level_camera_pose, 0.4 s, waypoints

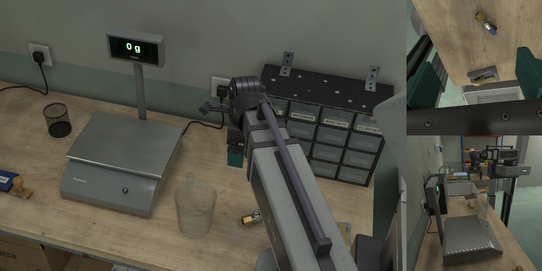R 106 844 850, 0 100 0, 27 0 96, 94. Base. Camera 1166, 1 69 73, 100 -2 0
R527711462500600500527500596094 B500500500

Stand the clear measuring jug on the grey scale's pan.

R527736462
